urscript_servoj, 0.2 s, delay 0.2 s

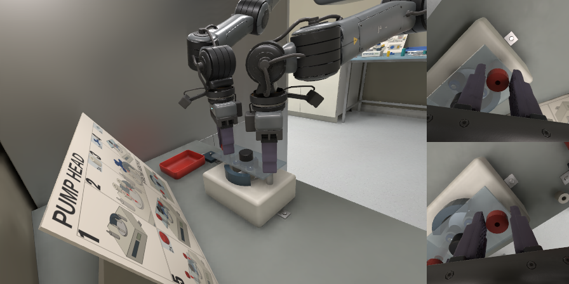R joints 55 -5 -24 26 -60 -71 -74, 616 -65 946, 0 0 -100, -50 -87 0, 35. L joints 46 -7 -12 40 -46 -84 6, 616 72 946, 0 0 -100, 79 61 0, 35. Torso joints 583. Base. Camera 963 338 1199, -55 -73 -41, -76 64 -12
servoj([0.9636, -0.0949, -0.4137, 0.4590, -1.0401, -1.2369, -1.2899]) # right
rq_move(161) # right
servoj([0.7968, -0.1167, -0.2143, 0.7027, -0.7971, -1.4690, 0.1122]) # left
rq_move(161) # left
set_torso([0.583])
set_base([0.000, 0.000, 0.0000])

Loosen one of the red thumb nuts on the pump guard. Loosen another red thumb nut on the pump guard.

servoj([0.8266, -0.1211, -0.2374, 0.6550, -0.8363, -1.4411, -0.5873]) # right
servoj([0.9391, -0.0839, -0.3840, 0.5025, -1.0469, -1.2729, -0.5340]) # left
